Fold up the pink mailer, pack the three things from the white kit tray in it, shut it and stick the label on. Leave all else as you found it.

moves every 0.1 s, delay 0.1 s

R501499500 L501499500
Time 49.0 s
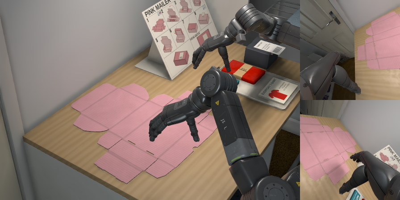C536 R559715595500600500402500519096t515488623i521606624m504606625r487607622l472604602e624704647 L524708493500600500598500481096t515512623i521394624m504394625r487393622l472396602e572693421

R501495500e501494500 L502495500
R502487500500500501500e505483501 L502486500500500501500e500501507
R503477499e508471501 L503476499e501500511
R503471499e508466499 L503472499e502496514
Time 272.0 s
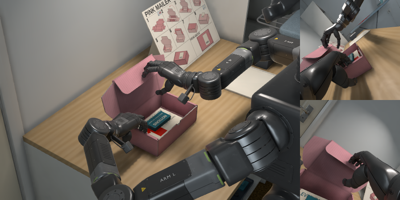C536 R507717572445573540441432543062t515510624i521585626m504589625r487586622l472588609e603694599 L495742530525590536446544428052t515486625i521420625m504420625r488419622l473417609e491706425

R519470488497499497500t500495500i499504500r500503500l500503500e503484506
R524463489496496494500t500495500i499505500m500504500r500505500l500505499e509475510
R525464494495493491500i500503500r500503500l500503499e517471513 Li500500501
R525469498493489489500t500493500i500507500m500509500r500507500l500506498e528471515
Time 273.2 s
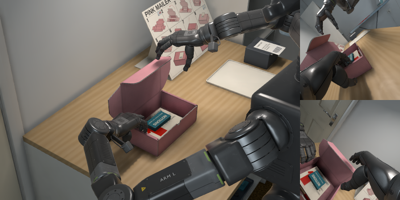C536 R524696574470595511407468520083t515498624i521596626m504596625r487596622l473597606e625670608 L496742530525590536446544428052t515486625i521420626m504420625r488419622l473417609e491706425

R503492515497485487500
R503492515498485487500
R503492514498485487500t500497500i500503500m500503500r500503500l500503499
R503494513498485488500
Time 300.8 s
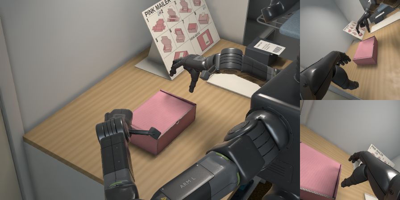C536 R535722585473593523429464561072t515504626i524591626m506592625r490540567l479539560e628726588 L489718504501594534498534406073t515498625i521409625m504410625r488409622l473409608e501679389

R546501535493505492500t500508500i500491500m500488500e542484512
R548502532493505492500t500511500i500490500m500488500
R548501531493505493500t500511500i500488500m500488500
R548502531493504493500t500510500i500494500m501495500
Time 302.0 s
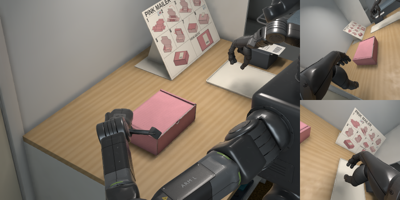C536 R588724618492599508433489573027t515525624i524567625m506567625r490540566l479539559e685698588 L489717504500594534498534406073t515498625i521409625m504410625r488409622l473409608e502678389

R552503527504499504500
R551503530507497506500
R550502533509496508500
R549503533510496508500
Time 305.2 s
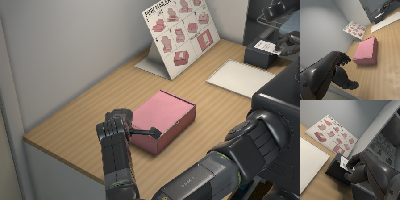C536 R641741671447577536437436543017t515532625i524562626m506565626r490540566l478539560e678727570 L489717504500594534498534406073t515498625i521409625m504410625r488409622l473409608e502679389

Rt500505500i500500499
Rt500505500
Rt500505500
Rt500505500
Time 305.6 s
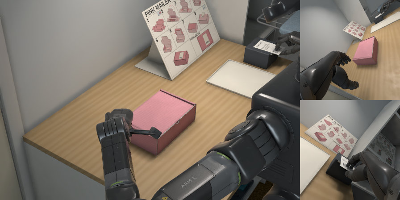C536 R641741671447577536437436544012t515537625i524564626m506566625r490540566l478539560e678727570 L489717504500594534498534406073t515498625i521409625m504410625r488409622l473409608e502679389

Rt500503499
Rt500507497i499495499m500497499r500500499l500500499
Rt500507497r500500497l501500498
R499499500t500507498i499494499m500495499l501500497
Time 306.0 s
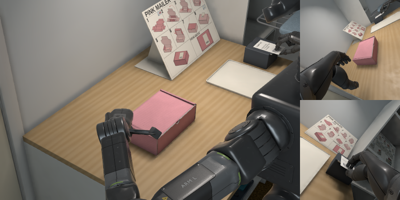C536 R641741671447577536437436543010t515540624i524564626m506566625r490540566l478539559e679727570 L489717504500594534498534406073t515498625i521409625m504410625r488409622l473409608e502679389

R498494501t500505498i499494498r500500497
R496488503t501504499i499494498r500501498l500501498
R494483504t501504499r500501498
R493481504t500504499r500501498l500501498
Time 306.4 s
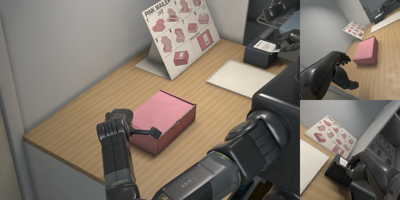C536 R641738671447577536437436544001t516544623i523559624m506562624r490540562l479540556e679727570 L489717504500594534498534406073t515498625i521409625m504410625r488409622l473409608e502679389

R493480504t500505498i500498500r500501498
R493478504t501506498i500497500m500498500r500501498l500500498
R494476504t501506498i500496499m500498499r500501498
R495473503t501507498i499495498m500497499r500501498l500501498e507489505
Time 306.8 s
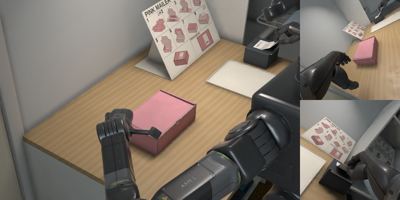C536 R638730673447577535437436544000t516546622i523559625m506560624r490542560l478540554e680724573 L489717504500594534498534406073t515498625i521409625m504410625r488409622l473409608e502679389

R499470501501500500500t501508497i499494498m500496499e509488504
R503469497t501509496m499495498r500500498
R508466494t501510496i499493498r500500498l500500499
R511468491
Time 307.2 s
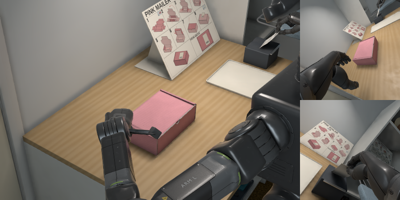C536 R638719673447577536437436543000t516547622i523558625m506560624r490542558l478541553e683720574 L489717504500594534498534406073t515498625i521409625m504410625r488409622l473409608e502679389

R508479494r499501499l500501499
R503491497i499493497m500495498r499501499
hold
hold
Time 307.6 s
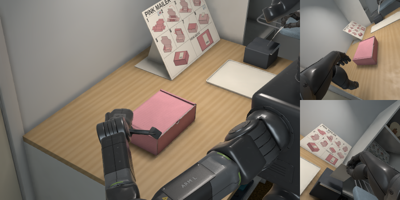C536 R641712671447577536437436543000t515547622i523557625m506560624r490543556l478542551e686717574 L489717504500594534498534406073t515498625i521409625m504410625r488409622l473409608e502679389

hold
hold
hold
R498500500
hold
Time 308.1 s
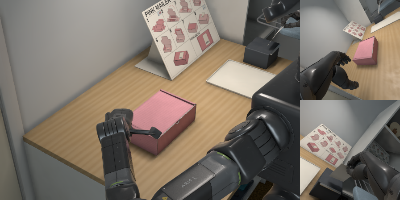C536 R641712671447577536437436543000t515547622i523557624m506560624r489543556l478542551e686717574 L489717504500594534498534406073t515498625i521409625m504410625r488409622l473409608e502679389

hold
R499499500
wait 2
R483495487498503498500
R467492475497506496500
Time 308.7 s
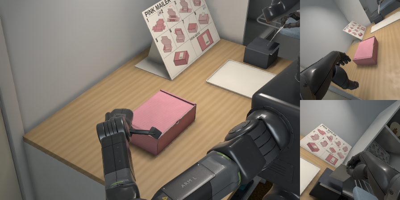C536 R641712671447577536437436543000t515547622i523557624m506560624r489543556l478542551e685717574 L489717504500594534498534406073t515498625i521409625m504410625r488409622l473409608e502679389

R457490466496508495500
R457490466496508495500
R457491466496508495500
R457492467496507496500
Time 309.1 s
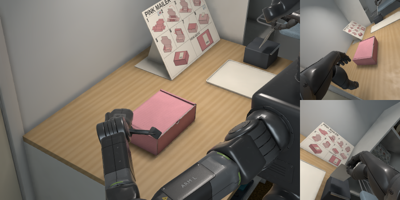C536 R627709660455581537437442552000t515547622i523557624m506560624r489543556l478542551e690719567 L489717504500594534498534406073t515498625i521409625m504410625r488409622l473409608e502679389

R457492468496506497500
R457493469496506497500t502510496i498492497
R457493470496506497500
R455493472496506497500
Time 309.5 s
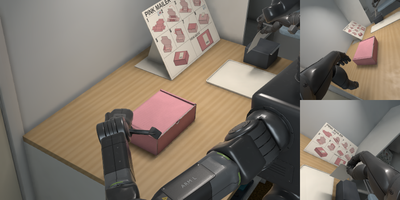C536 R611707646464586537440448561000t515547622i523557624m506560624r489543556l478542551e691718568 L489717504500594534498534406073t515498625i521409625m504410625r488409622l473409608e502679389

R453494477497505498500
R450495482497504498500
R449497484498503499500
R450498485499502499500
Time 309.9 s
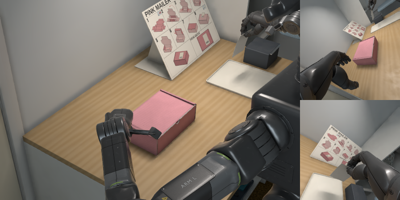C536 R593705636470588535442453567000t515547622i523557624m506559624r489543556l478542551e686711579 L489717504500594534498534406073t515498625i521409625m504410625r488409622l473409608e502679389

R451500484499502500500
R452500483
R451500479
R451500475500498501500
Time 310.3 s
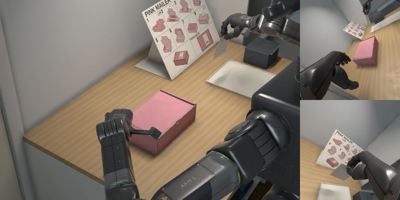C536 R572704629472589536444455570000t515547622i523557624m506559624r489543556l478542551e668707594 L489717504500594534498534406073t515498625i521409625m504410625r488409622l473409608e502679389

R454501471501498501500
R457502469502498501500
R458502467502497502500
R460502466502497502500
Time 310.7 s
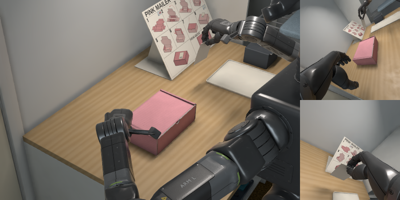C536 R555705619470588536443453568000t515547622i523557624m506559624r489543556l478542551e651715595 L489718504500594534498534406073t515498625i521409625m504410625r488409622l473409608e502679389

R463504465502496503500
R465504462503496503500 L501500504t500498500i500503500m500503500r500502500l500503501
R468505461503495503500 L504504522496505501500t500493500i500509500m500508500r500507500l500509501
R469505460504495503500 L508509542491511502500t500489500i500512500m500512500r500511500l500512500e471537552
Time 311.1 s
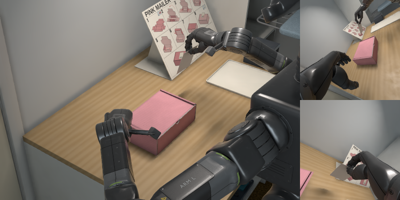C536 R540706605465586537442449564000t515547622i523557624m506559624r489543556l478542551e633721592 L488718504500594534498534406072t515497625i521410625m504410625r488409622l473410609e501679389

R471507459504494504500 L510512555488515503500t500489500i500512500m500512500r500511500
R474508458504493505500e477512485 L510513557488515503500t500490500i500505500m500505500r500504500l499502499
R476509456504492505500e480512485 L512513556489515503500t500497500i500504500m500504500r500505499l500501500
R476508455505492506500e481512483 L513512555489515503500t500497500l500501500
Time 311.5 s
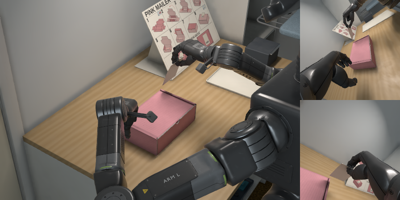C536 R528709588458582539440443556000t515547622i523557624m506559624r489543556l478542551e622727586 L491723522503598520480520404047t515485625i521423625m505423625r488421622l473421609e489693414

R476508456505492507500e483512481 L512512555489516504500m500501500
R477509459504492506500e486512482 L512512552489515503500t501491499i500505500m500503500r500501500
R485506473503494504500 L509508535493510502500t500498500i500501500m499501500
Li500499500m499500500
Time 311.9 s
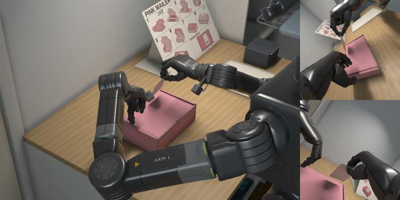C536 R518712570448576539440435546000t515547622i523557624m506559624r489543556l478542551e615732579 L495728543502600504460504409041t515481625i521426625m505425625r488424621l473422609e485697445

L501499500t500503500m500499500
hold
hold
hold
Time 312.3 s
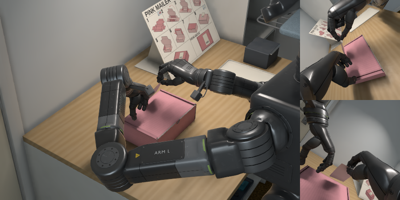C536 R516713568446574539440433543000t515547622i523557624m506559624r489543556l478542551e614732578 L496729547501600501456502410041t515481624i521425625m504425625r488424621l473422609e485697450

hold
R502499501 L500499501
hold
hold
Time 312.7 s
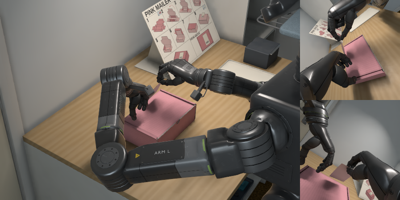C536 R516713568446574539439433543000t515547622i523557624m506559624r489543556l478542551e615732578 L496729547501600502457502410041t515481624i521425625m504425625r488424621l473422609e486697450

hold
Re500495505
Re499487514
Re498480521
Re497478521
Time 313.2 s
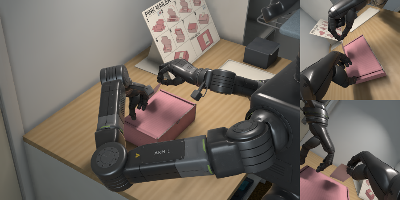C536 R516713568446574539440433543000t515547622i523557624m506559624r489543556l478542551e615730580 L495729547501600502457502410041t515481624i521425625m504425625r488424621l473422609e486697450

hold
Re499492506
hold
hold
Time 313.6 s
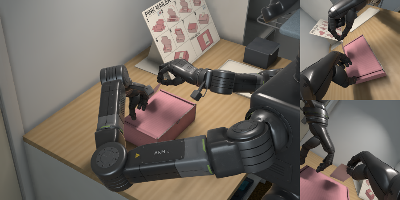C536 R516713568446574539440433543000t515547622i523557624m506559624r489543556l478542551e614724586 L495729547501600502457502410041t515481624i521425625m504425625r488424621l473422609e486697450

hold
R500508500497503502500t502513495i499489496m500494498
R500515500495505504500t503523488i498484493m500490495
R500519500t504524487i497484493m500489495
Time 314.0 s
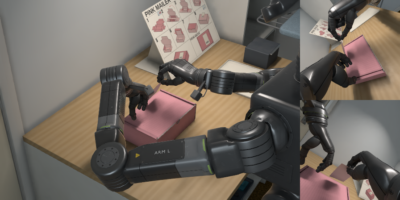C536 R516714568446574539441433545000t515547623i523557624m506559624r489543556l478542551e614725585 L495729547501600502457502410041t515481624i521425625m504425625r488424621l473422609e486697450

R502517499t504525486i497484492m499488494
R507517495i497483493
R511517492e511507497 L502499501
R513517490501500501500i496485493e513507497 L508501510
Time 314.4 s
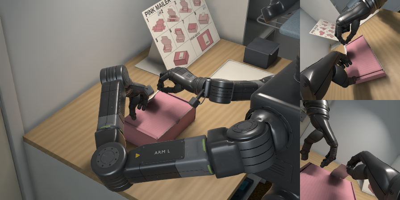C536 R517722568445574538444433549000t515547623i524556624m506559624r489543556l478542551e617729582 L496729547501600502457502410041t515481624i521425625m504425625r488424621l473422609e486697450

R513518491501500502500e515508495 L516504521
R512520491502500503500i496485493e516509493 L522506530
R511520493503501504500e516509493 L524508532
R510519494503501504500e514508494 L524512532
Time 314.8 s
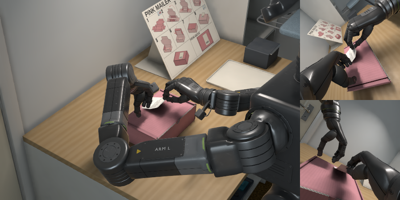C536 R522730564443572540446431548000t514547623i523555624m506558624r489543556l478542551e625733580 L501731556501600501456502410041t515481624i521425625m504425625r488424621l473422609e488698461

R508517495503500503500 L523515529
R504510496 L515516518
L506514507
L501513500
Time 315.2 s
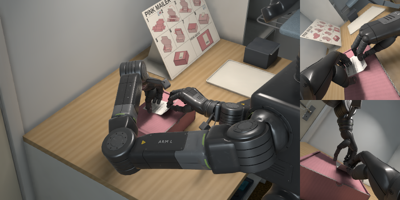C536 R524736562440568542449427545000t514547623i523556624m506558624r489543556l478542551e628735579 L508737566501600501456502410041t515481624i521425625m504425625r488424621l473422609e491700468

Rt504520491i498488495m500492497 L500511498
R501499499t501507497i499496498m500498499 L500510498
Rt500499500i500500499m500501500
Rt500499500i500501500m500502500
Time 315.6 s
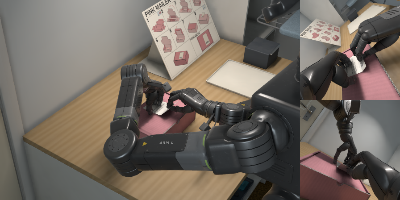C536 R524736562440568542449427545000t515547623i523556624m506558624r489543556l478542551e628735578 L509739566501600502457503410041t515481624i521425625m504425625r488424621l473422609e491702468

Rt500498500i500501500m500502500
Rt500498500i500502500m500503500 Lt500500501
Rt500492500i500506500m500506500r500499501l500499501 Li501498501
Rt500485500i500507501m500507501r500500503
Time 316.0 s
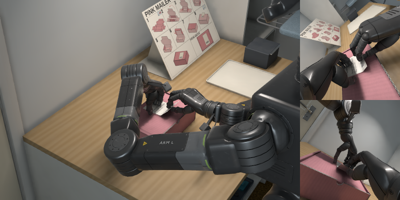C536 R525736562440568542449427545000t514544623i523558624m506561624r489543556l478542551e628735578 L509739566501600502457502410041t515482624i521426625m504425625r488424621l473422609e491702468

Rt501483500i501505501m500504501r500498505l500498503
Rt501485500m500501501r500499503l501498506
Rt501490500m500498500r501497504
Rm500498500r501498504l501500503 Li500497500
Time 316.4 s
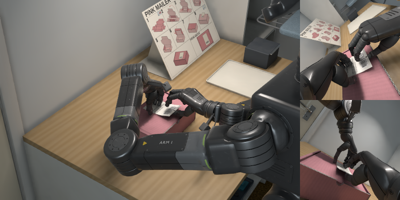C536 R524736562441568542449427545023t515528623i524564625m506567625r490541561l478540555e628735578 L509739566501600502457502410041t515482625i522426626m504425625r488424621l473422609e491702469

R502498497l501500502
R506498494t501497501r500500502 Li499497500
R511498491t501498501
R514498489t501500501r499501501l500500501 Li499498500
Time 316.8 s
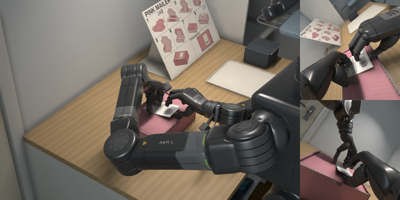C536 R525736562440568542449427545025t515524623i524564625m506565625r491539565l479539559e628735578 L509739566501600502457502410041t516482625i521425625m504425625r488424621l473422609e491701469

R514498490t500502501 L500510497500500500500t498500500i500501500
R513497490t500503501r500501501
R514496490t499503500e506502498
R514495490t499503500e505501498 Li500501500m499499501
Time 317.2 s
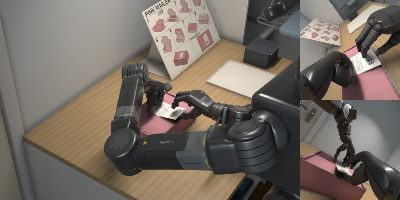C536 R531735557440568542449427545024t516526625i524564625m506565625r490540566l479539560e632737577 L509739566501600501457501410041t515481624i521424625m504425625r488424621l473422609e491701469

R514494489e505502497 Lm500499500
R509496493t500502500e503502497
Re501501499
hold
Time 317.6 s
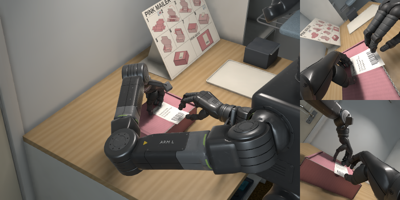C536 R536733554440568542449427545021t515528625i524564625m506565625r490540566l479539560e633737576 L509739566501600501457501410042t515481624i521425625m504425625r488424621l473422609e491701469

Li500501500
Lt499501500
R500500500
Rt500497499i500503500m500503500
R499501500498500496500t500494499i500506500m500506500
R497503501496499491500t500494500
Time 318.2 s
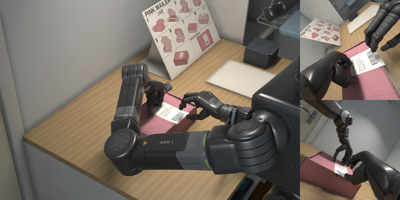C536 R536733554441569542448428546024t515528624i524566625m506566625r490540566l479539560e633737576 L509739566501600501457502410042t515482624i521425625m504425625r488424621l473422609e491701469

R496503502494498488500i500504500
R497505502494498487500t500497500i500503500m500503500 Li501501500
R496506503493499487500t500495500i500506500m500506500e487495505 Lt498500501
R493508505492499487500t500495500
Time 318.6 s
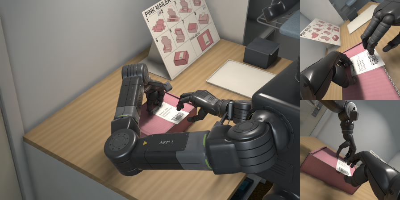C536 R535736554452580535437440549035t515522624i524572625m506572625r490540566l479539560e630737576 L509739566501600502457502410042t515482624i521425625m504425625r488424621l473422609e491701469

R491509507491499486500 Li500501500
R491510507490500487500
R491508507492500490500 Li499499500
R492505506495500495500
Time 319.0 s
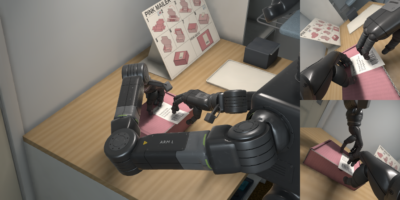C536 R533740556467591524427459555044t515518624i524576625m506576625r490540566l479539560e624735578 L509739566501600501457501410041t515481625i522426625m504425625r488424621l473422609e491701469

R492503506
R493501506500500499500
R495498504
R497496502 Lt498501500
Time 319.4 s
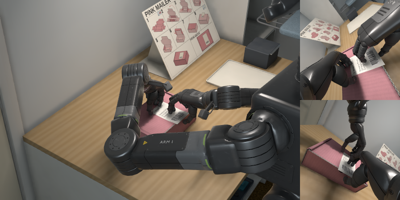C536 R530741559470593522426463556044t515518624i524576625m506576625r490540566l479539560e622734578 L509739566501600501457501410041t515481625i521425625m504425625r488424621l473422609e491701469

R499495501
R499494500 Lt498502500
hold
R500498500
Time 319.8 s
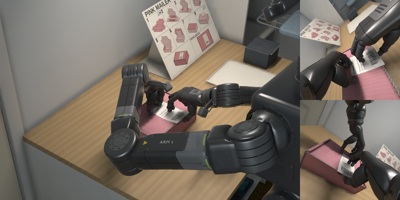C536 R529739559470593522426463556044t515518624i524576625m506576625r490540566l479539560e621734578 L509739566501600501457501410041t515481624i521425625m504425625r488424621l473422609e491701469

hold
Li500499500
hold
Lt498501501
hold
R499500500 Li500499500
R498500500
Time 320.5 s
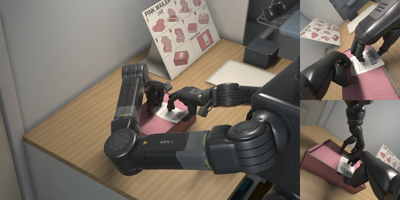C536 R530739559470593522426463556044t515518624i524576625m506576625r490540566l479539560e621734578 L509739566501600501457501410041t515481625i521425625m504425625r488424621l473422609e491701469

hold
Lt498502500i500501500
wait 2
R500497500
R499494500t500502500i500498500m500498500
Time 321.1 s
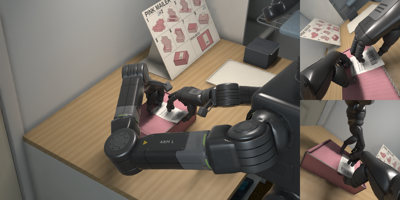C536 R529739559470593522426463556044t515517624i524576625m506576625r490540566l479539560e620734578 L509739566501600501457501410042t515482624i521425625m504425625r488424621l473422609e491701469

R499493501501500502500t500505500i500499500m500499500
R498493501503500505500t501511499i499496500m500497500r500500498l500500498
R498495502506500507500t501508499r500500497e506499503
R497497502507500509500t500507499i500496500m500497500l500500497e507500503
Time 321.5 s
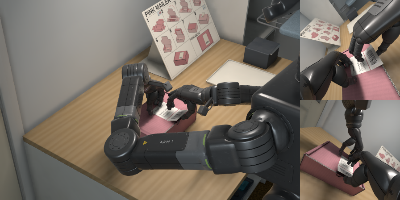C536 R529737559468592524427460555038t515521624i524574625m506575625r490540566l479539559e620733578 L509739566501600501457501410042t515482624i521425625m504425625r488424621l473422609e491701469

R497498502505500507500i500498500
Lt499502501
hold
Rr500501499 Li500499500
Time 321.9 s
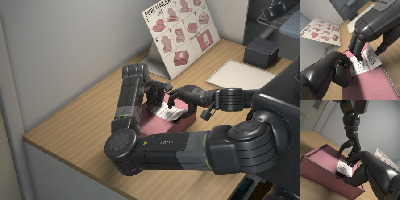C536 R528736559460587529431451552038t514519625i523571625m506572625r490540563l478539556e622734579 L509739566500600501457501410041t514481624i521425625m504425625r488424621l473422609e491701469

hold
R499499501501500501500r500501499l501501499 L498505498t500503500
R501498500503500503500r500500499 L499498496499502500500i500501500
R503498499504500505500r500500498 L496492491498502501500t501503500i500501500
R504499497504500504500t501508499i500497500m500497500l500500499 L493487484496502502500
R504499496503500504500t501506499i500496499m500496499 L490488477496501503500t501499500m500501500
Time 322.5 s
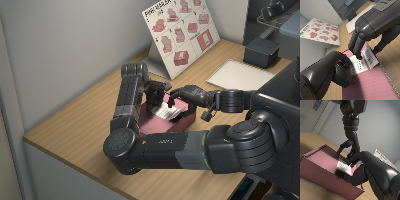C536 R528735559457585532432447551030t515527624i523571625m506572625r490541561l479540555e624734579 L508738565500600499455499411043t514483624i521425625m504424625r488424621l473422609e491701468

R504500496502500503500t500500501i500497500m500497500r500499505l500499504 L489493473496500502500e491490482
R503501497502500503500t499500501i500497500m500497500l500499505 L488500475496500502500
R503501498502500503500t499500501m500497501 L490505480
R503502498503500503500t500503501i500496501m500497501 L494510487
